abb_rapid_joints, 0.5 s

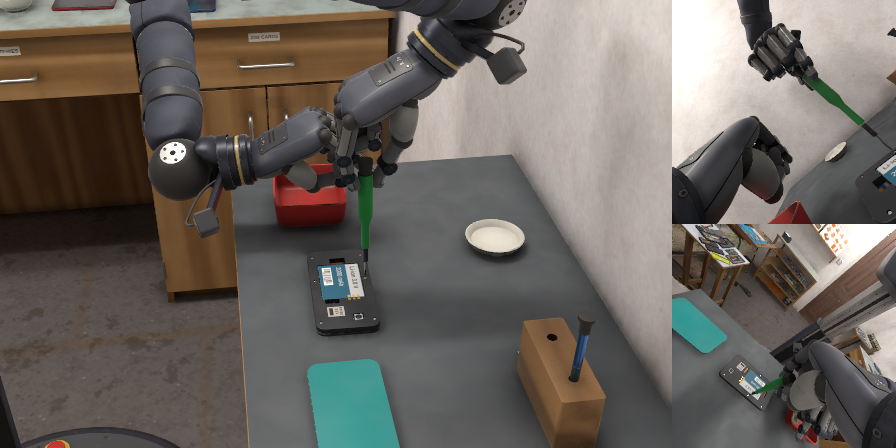R joints 74 7 -104 51 110 -102 -154, 487 -81 1021, -8 6 -100, -95 -31 5, 0, tips 13 38 124, 15 63 125, 7 45 62, -10 43 56, -22 42 51. L joints 20 12 -85 74 -76 -87 106, 482 34 961, 84 22 -49, -51 4 -86, 0, tips 21 -44 81, 17 -48 124, 6 -44 74, -10 -40 66, -23 -38 60. Torso joints 920. Base. Camera 509 -868 1489, -6 83 -56, 100 7 -1
T_ROB_R: MoveAbsJ [74.5,6.6,-104.2,51.4,109.6,-101.9,-154.4], vmax, fine, tool0;
T_ROB_R: g_MoveTo 0.3;
T_ROB_R: Set_thumb [13.2,38.3,123.9];
T_ROB_R: Set_index [15.3,62.5,125.1];
T_ROB_R: Set_middle [7.0,44.7,62.5];
T_ROB_R: Set_ring [-10.3,43.0,55.7];
T_ROB_R: Set_little [-22.1,42.2,51.0];
T_ROB_L: MoveAbsJ [19.5,12.1,-84.5,74.4,-76.5,-86.7,106.0], vmax, fine, tool0;
T_ROB_L: g_MoveTo 0.0;
T_ROB_L: Set_thumb [21.1,-44.0,80.6];
T_ROB_L: Set_index [17.2,-47.9,124.4];
T_ROB_L: Set_middle [6.1,-43.7,74.1];
T_ROB_L: Set_ring [-10.2,-40.4,66.4];
T_ROB_L: Set_little [-22.6,-38.3,60.1];
Set_torso [920.2];
Set_base [0.0,0.0,0.0];

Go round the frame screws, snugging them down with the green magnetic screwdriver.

T_ROB_R: MoveAbsJ [74.2,4.8,-104.5,48.4,109.7,-103.4,-155.1], vmax, fine, tool0;
T_ROB_R: g_MoveTo 0.0;
T_ROB_R: Set_thumb [16.8,60.0,115.2];
T_ROB_R: Set_index [19.0,41.1,117.2];
T_ROB_R: Set_middle [6.9,44.8,62.5];
T_ROB_R: Set_ring [-10.6,42.4,56.2];
T_ROB_R: Set_little [-21.7,42.3,51.1];
T_ROB_L: Set_thumb [21.1,-43.9,80.6];
T_ROB_L: Set_index [16.8,-47.8,125.0];
T_ROB_L: Set_middle [5.9,-43.9,74.8];
T_ROB_L: Set_ring [-9.9,-40.3,66.1];
T_ROB_L: Set_little [-22.6,-38.4,60.0];
Set_base [0.2,-0.1,0.0];
